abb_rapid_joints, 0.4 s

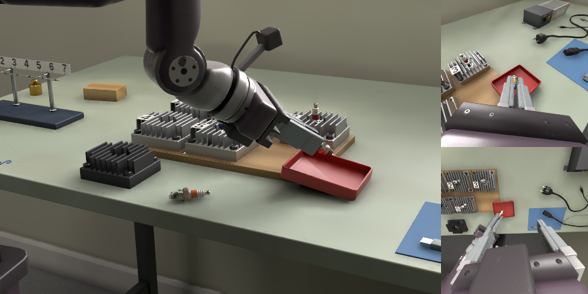R joints 27 16 35 100 0 29 -27, 374 -350 276, 0 0 -100, 0 -100 0, 94. L joints -64 92 -6 95 15 -57 168, 334 -266 70, 55 -62 -56, -81 -55 -18, 9. Torso joints 873. Camera -509 -449 379, 88 32 -35, 34 -94 -3
T_ROB_R: MoveAbsJ [26.8,16.2,35.0,100.0,-0.2,28.8,-26.7], vmax, fine, tool0;
T_ROB_R: g_MoveTo 94.0;
T_ROB_L: MoveAbsJ [-64.3,91.8,-5.6,95.1,15.3,-57.5,168.1], vmax, fine, tool0;
T_ROB_L: g_MoveTo 9.2;
Set_torso [872.6];

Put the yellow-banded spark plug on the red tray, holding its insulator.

T_ROB_R: MoveAbsJ [26.9,16.3,35.0,99.8,-0.1,28.9,-26.8], vmax, fine, tool0;
T_ROB_L: MoveAbsJ [-64.7,98.4,-10.2,93.9,15.4,-59.8,168.9], vmax, fine, tool0;
T_ROB_L: g_MoveTo 0.3;
